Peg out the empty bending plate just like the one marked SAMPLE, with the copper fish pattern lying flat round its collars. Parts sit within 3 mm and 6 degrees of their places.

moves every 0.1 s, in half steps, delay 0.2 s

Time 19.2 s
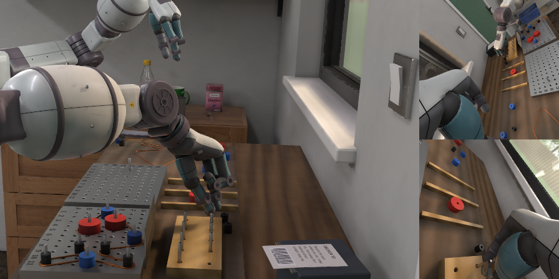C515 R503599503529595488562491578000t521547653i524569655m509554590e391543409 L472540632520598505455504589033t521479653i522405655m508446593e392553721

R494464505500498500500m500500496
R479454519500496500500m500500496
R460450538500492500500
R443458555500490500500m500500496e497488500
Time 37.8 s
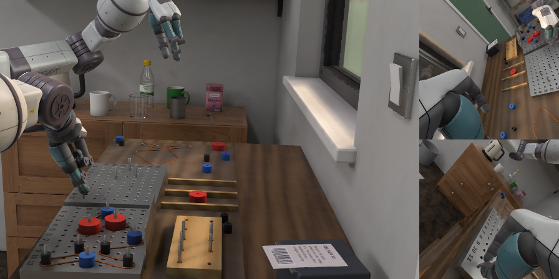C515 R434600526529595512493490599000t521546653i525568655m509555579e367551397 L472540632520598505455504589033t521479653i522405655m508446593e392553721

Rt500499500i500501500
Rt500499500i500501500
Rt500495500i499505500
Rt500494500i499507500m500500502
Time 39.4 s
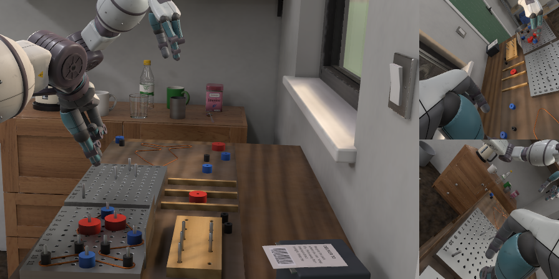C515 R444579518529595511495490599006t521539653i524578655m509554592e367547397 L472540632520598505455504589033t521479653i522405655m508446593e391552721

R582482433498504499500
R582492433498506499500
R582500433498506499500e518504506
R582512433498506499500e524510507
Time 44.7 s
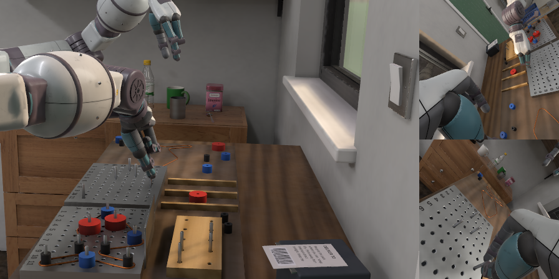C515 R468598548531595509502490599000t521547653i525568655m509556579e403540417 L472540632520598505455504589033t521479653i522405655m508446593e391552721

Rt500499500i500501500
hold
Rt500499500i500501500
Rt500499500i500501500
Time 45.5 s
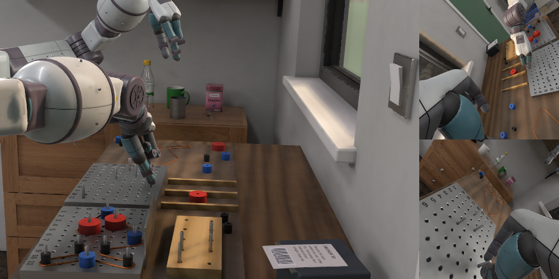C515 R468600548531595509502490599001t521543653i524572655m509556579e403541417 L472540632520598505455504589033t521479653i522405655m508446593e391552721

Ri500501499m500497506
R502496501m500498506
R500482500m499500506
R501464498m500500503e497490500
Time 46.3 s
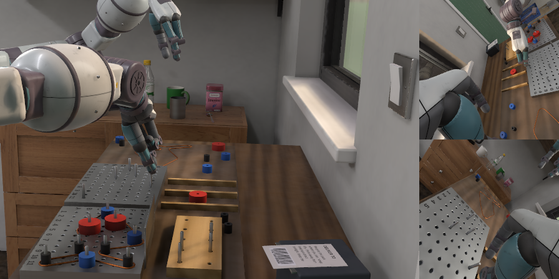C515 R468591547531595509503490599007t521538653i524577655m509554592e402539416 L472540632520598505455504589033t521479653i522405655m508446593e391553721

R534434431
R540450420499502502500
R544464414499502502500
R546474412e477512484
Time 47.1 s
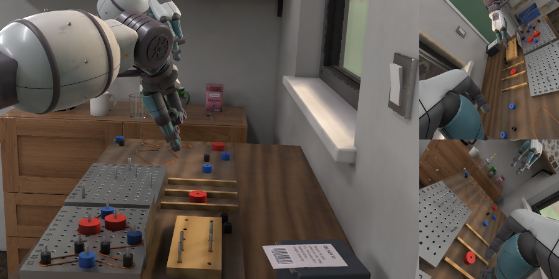C515 R484571516531595509505489599007t521538653i524577655m509554592e391539409 L472540632520598505455504589033t521479653i522405655m508446593e391552721

R546520412e487512491
R543536415499502502500e495520494
R543546420e493524493
R538560429498504499500e495524494
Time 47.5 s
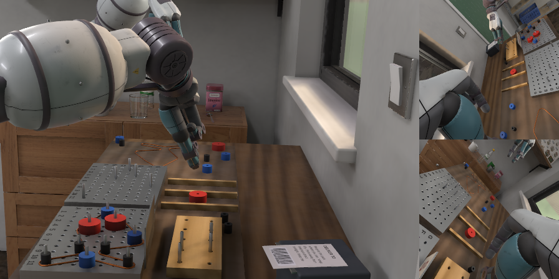C515 R494574496531595508506490599007t521538653i524577655m509554592e387542406 L472540632520598505455504589033t521479653i522405655m508446593e391552721

R531572443e492526494
R522576459
R512570477
R504560491t501503500i500499500
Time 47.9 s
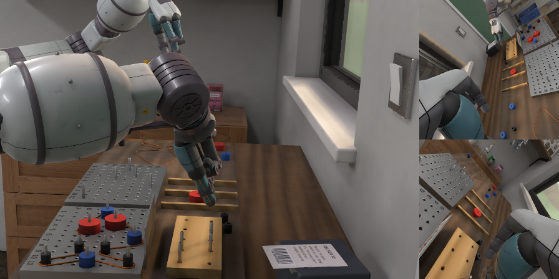C515 R502588482531595507508490599007t521538653i524577655m509554592e386547405 L472540632520598505455504589033t521479653i522405655m508446593e391552721

R501542498t500505500i500497500
R498526499t500505500
R497512500t500505500i500496500
R499504502t500504500i500496500
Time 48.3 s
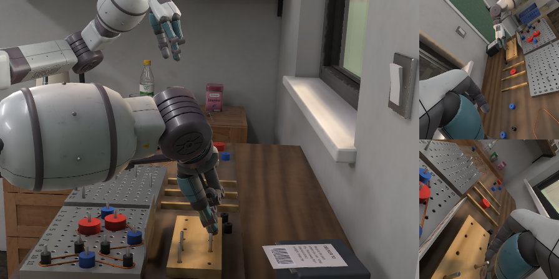C515 R503599480531595507508490599003t521542653i524576655m509554592e386551405 L472540632520598505455504589033t521479653i522405655m508446593e391552721

Rt500504500
Rt500504500i500496500
Rt500505500i500496500
Rt500501500i500499500
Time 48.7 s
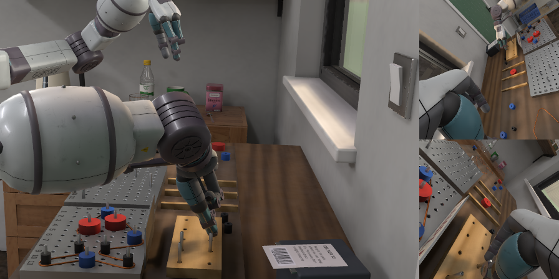C515 R502600480531595506508491599000t521546653i524572655m509554592e386551405 L472540632520598505455504589033t521479653i522405655m508446593e391552721

R500496500t501504499i501497499
R500492500t501507497i501494497m500499496
R500486500
R500480500t501508498i501493498m500500496
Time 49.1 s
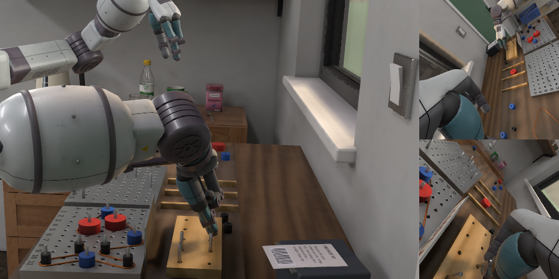C515 R502599480531595506508491599000t521548654i524571655m509554592e386551405 L472540632520598505455504589033t521479653i522405655m508446593e391552721

R499468502m500500496
R493456507m500500496
R478442521m500500496
R460438535m500500496e487486493
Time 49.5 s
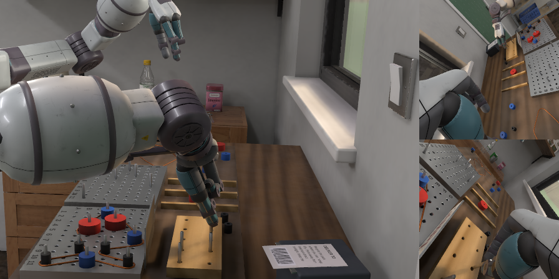C515 R502594481532595507508491599000t521549653i524570655m509554587e386550405 L472540632520598505455504589033t521479653i522405655m508446593e391552721

R441448551e481492492
R427466564m500500496
R421480569
R419494572
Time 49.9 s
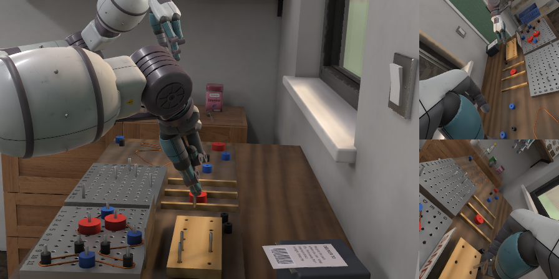C515 R493583489532595506508491599000t521549654i524570655m509554582e382547403 L472540632520598505455504589033t521479653i522405655m508446593e391552721

R421504574m500502498
R420512571
R420516571
R422522572e494504498
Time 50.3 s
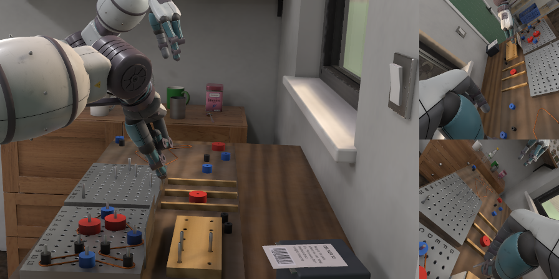C515 R475582505532595506508491599000t521549654i524570655m509555579e377545401 L472540632520598505455504589033t521479653i522405655m508446593e391552721

R425528567e498508499
R431534562
R444534551
R456536537
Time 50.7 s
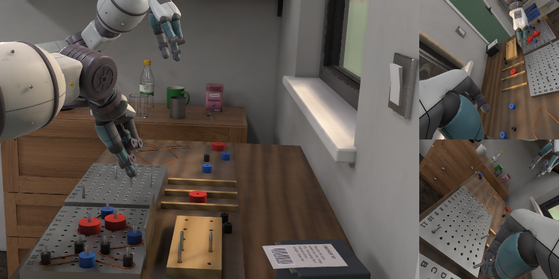C515 R459587519532595506508491599000t521549654i524570655m509556578e375546400 L472540632520598505455504589033t521479653i522405655m508446593e392553721

R475532521
R487524511
R496514502
hold
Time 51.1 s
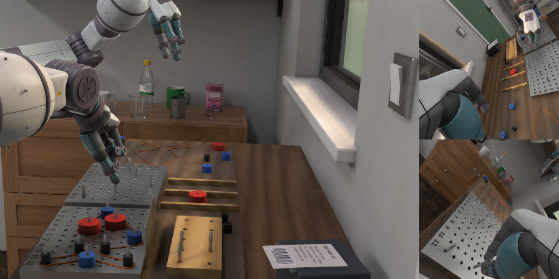C515 R451594526531595507508491599000t521549654i524570655m509556578e376546401 L472540632520598505455504589033t521479653i522405655m508446593e391552721

R500500500502500501500
hold
hold
R501502498
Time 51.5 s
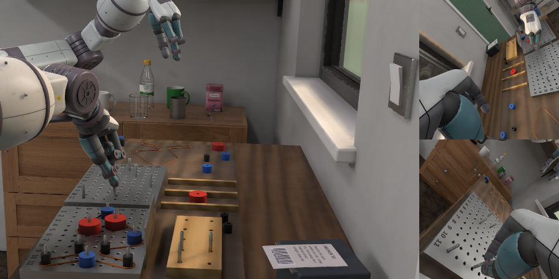C515 R451595526531595507508490599000t521549654i524570655m509556578e376546400 L472540632520598505455504589033t521479653i522405655m508446593e391552721

R502506497
R501510498
R500512500
R498516499
R500520497t501505498i501494498
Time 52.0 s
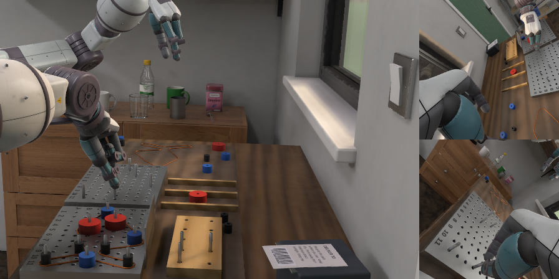C515 R451596526531595507508490599000t521549654i524570655m509556578e375547400 L472540632520598505455504589033t521479653i522405655m508446593e391552721

R500516497t500502499i500498499
R500510500t500499500i500501500
hold
Rt500499500i500501500
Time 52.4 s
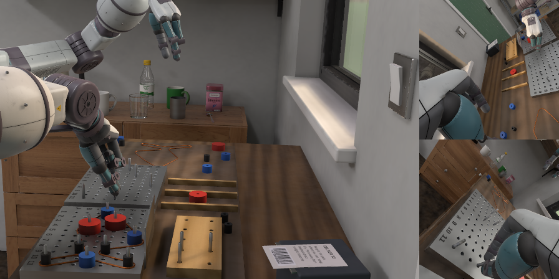C515 R451599526531595508508490599000t521548653i524570655m509556578e375548400 L472540632520598505455504589033t521479653i522405655m508446593e391552721

Ri500501500
Rt500497500i499503500
Rt500492500i499507500m500498503
Ri499506500m500499505
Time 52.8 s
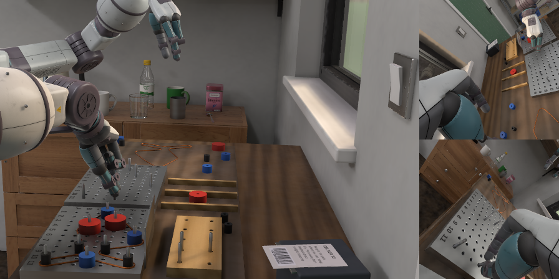C515 R451600526531595507508490599000t521547653i524572655m509556578e375548400 L472540632520598505455504589033t521479653i522405655m508446593e391552721

Ri499503500m500499510
R500498500
R500484500i500499500m500500504
R501468498m500500503e500498500
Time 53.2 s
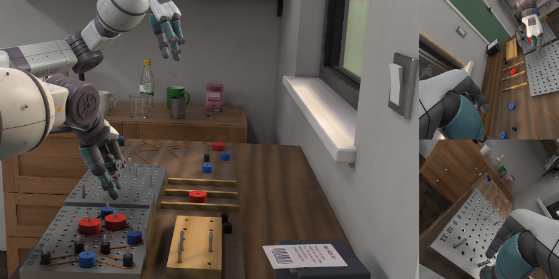C515 R451600526531595507508490599007t521539654i523578655m509554586e375548400 L472540632520598505455504589033t521479653i522405655m508446593e391552721

R506448492m500500503
R510434483
R524426463m500500503
R538428446499502502500
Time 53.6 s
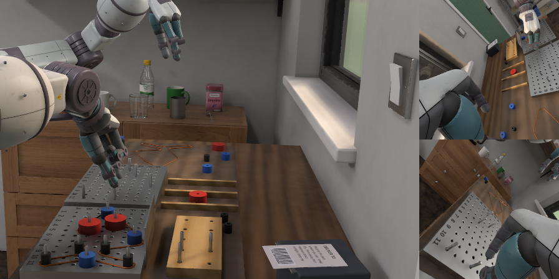C515 R452592525531595507508490599007t521539653i523578655m509554591e375547400 L472540632520598505455504589033t521479653i522405655m508446593e391552721

R549440432
R553454425500502500500
R555468419e488506496
R558478416498502499500e491508496
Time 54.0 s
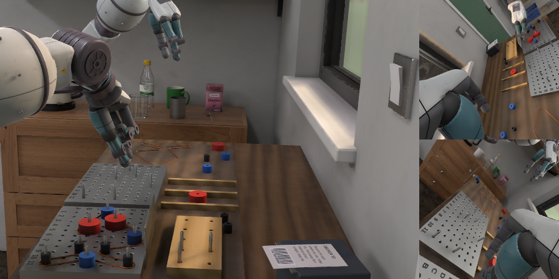C515 R460578513531595507509490599007t521539653i523578655m509554593e372544399 L472540632520598505455504589033t521479653i522405655m508446593e391552721

R559488414497504500500e495508497
R560496415e501508498
R559510414
R558522416498502499500
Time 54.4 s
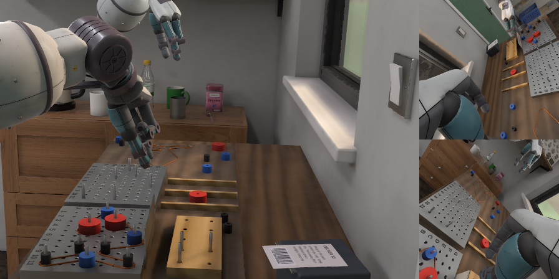C515 R472573495531595506510490599007t521539653i523578655m509554593e369545398 L472540632520598505455504589033t521479653i522405655m508446593e391552721

R556538422498504499500
R551552428
R542566441
R530576458498502499500
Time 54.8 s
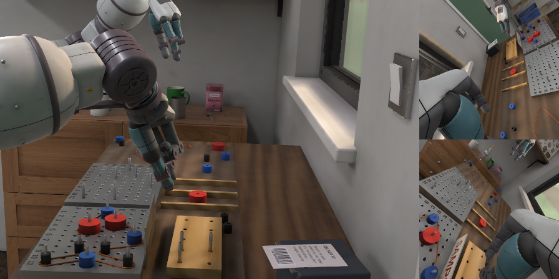C515 R484579477531595506512490599007t521539653i523578655m509554593e370547398 L472540632520598505455504589033t521479653i522405655m508446593e391552721

R516574477
R507564490t500503500i500498500
R502546497t500506500i500495500
R498532499
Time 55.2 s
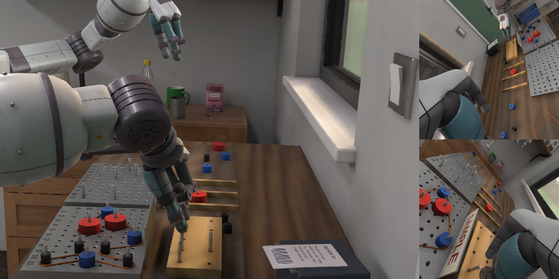C515 R490594470531595505512490599007t521539653i523577655m509554593e370550398 L472540632520598505455504589033t521479653i522405655m508446593e391552721

R500514500t500506500i501495500
R500504500t500505500i501495500
Rt500505500i501495500
hold
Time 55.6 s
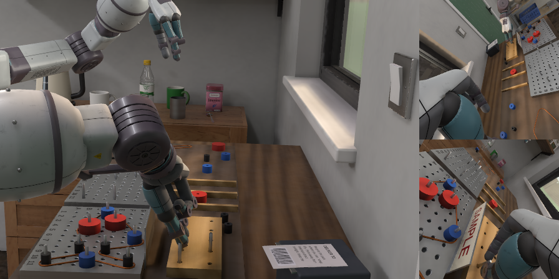C515 R490600469531595505513491599000t521546654i524572655m509554593e370552398 L472540632520598505455504589033t521479653i522405655m508446593e391552721

Rt500504498i500496498m500500499
R500498500t501507497i501494497m500500496
R500494500
R500488500t501507498i501493498m500500496e500504500
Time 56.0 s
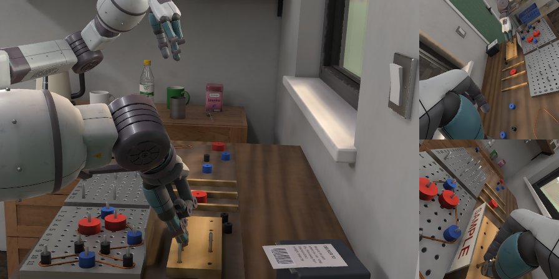C515 R490600469531595505513491599000t521547654i524570655m509554592e370552398 L472540632520598505455504589033t521479653i522405655m508446593e391552721

R500484500m500500496
R499476502m500500496
R498462506t501507498m500500496
R492452521i501493498m500500496
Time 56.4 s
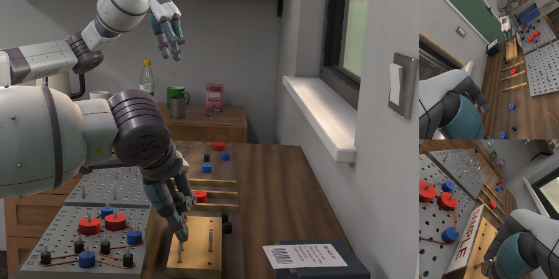C515 R490597469531595505513491599000t521548653i524569655m509554587e370552398 L472540632520598505455504589033t521479653i522405655m508446593e391552721

R485444538m500500496
R476446561m500500496
R470454580
R465468590m500501498e515490506
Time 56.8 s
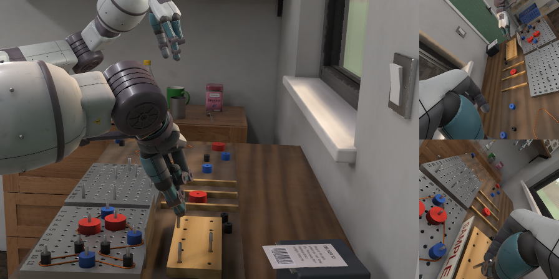C515 R488587475532595505513491599000t521548653i524569655m509554582e371549398 L472540632520598505455504589033t521479653i522405655m508446593e391552721

R463478594502500501500e519492508
R461490595e519490508
R463498597e520486510
R464508595e525490510
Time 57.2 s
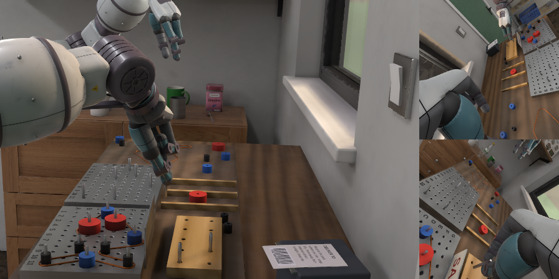C515 R480580494531595505513491599000t521548653i524569655m509555579e373546400 L472540632520598505455504589033t521479653i522405655m508446593e391552721

R465514593e531490515
R464528588e531494515
R467538577
R478546558
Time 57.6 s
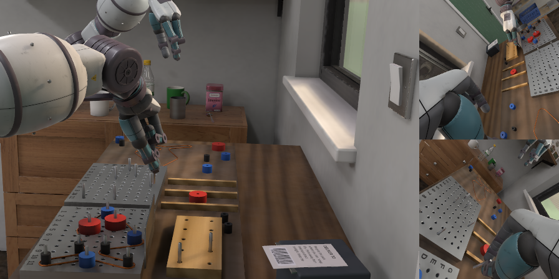C515 R472582514531595505513491599000t521548653i524569655m509555579e379543402 L472540632520598505455504589033t521479653i522405655m508446593e391552721

R485548538
R492542519
R498530506
R499516502
